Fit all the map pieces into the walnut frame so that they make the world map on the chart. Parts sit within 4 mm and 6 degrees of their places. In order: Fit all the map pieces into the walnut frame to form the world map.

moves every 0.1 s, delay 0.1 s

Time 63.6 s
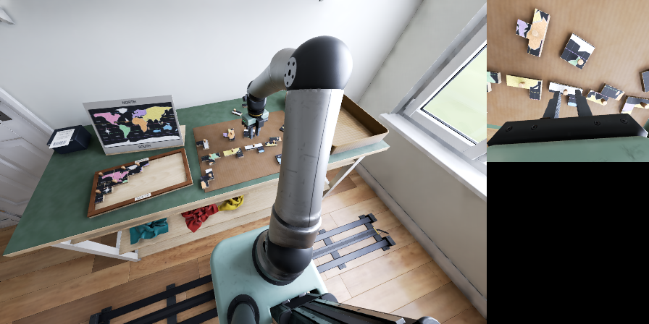C553 R518639394500600500585500552028e531531319

R552502512500507500500
R551503512500507499500
R551503512500507499500
R552503513500507500500
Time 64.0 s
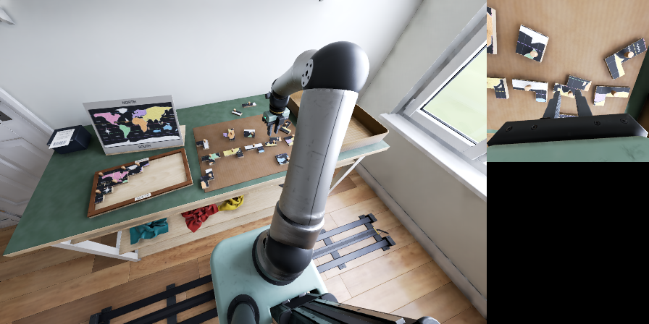C553 R538640399500600500590500544028e537534321

R552503512500507500500
R550503511500507500500
R538503509501507500500
R525504506500505499500
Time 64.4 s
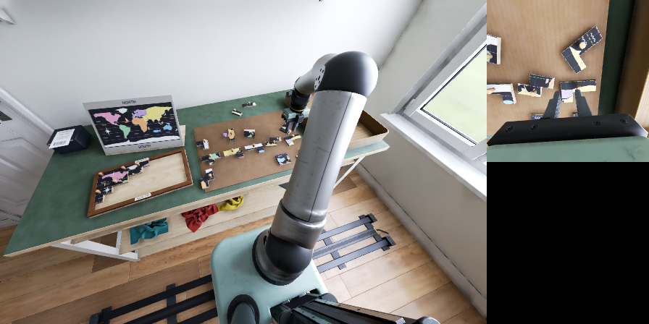C553 R562642404499600500595501532028e548539326

R511506503500503499500
R503509501
R500506500
R500503500
